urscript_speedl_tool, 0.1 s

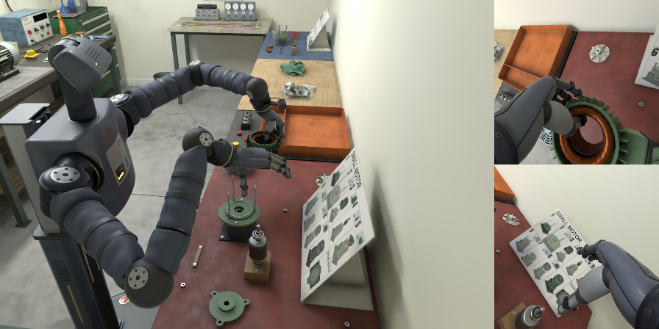R 39 565 803, 34 94 6, 88 -34 35, 96, tips 15 -12 123, 21 106 124, 4 106 125, -13 107 122, -28 104 102. L 78 666 1181, -17 96 -22, -70 -27 -66, 25, tips 16 -29 124, 29 -68 125, 3 -69 126, -13 -63 122, -28 -64 109. Base. Camera 873, -1 54 84, 100 1 0

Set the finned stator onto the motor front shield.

speedl(in_tool([0.000, 0.000, 0.000, 0.00, 0.00, 0.00]), a=5) # right
rq_move(0) # right
set_thumb([0.000, 0.000, 0.000]) # right
set_index([0.000, 0.000, 0.000]) # right
set_middle([0.000, 0.000, 0.000]) # right
set_ring([0.000, 0.000, 0.000]) # right
set_little([0.000, 0.000, 0.000]) # right
speedl(in_tool([0.041, 0.060, -0.034, -0.04, -0.13, 0.64]), a=5) # left
rq_move(228) # left
set_thumb([0.000, 0.000, 0.000]) # left
set_index([0.000, 0.000, 0.000]) # left
set_middle([0.000, 0.000, 0.000]) # left
set_ring([0.000, 0.000, 0.000]) # left
set_little([0.000, 0.000, 0.000]) # left
set_base([0.000, 0.000, 0.00])
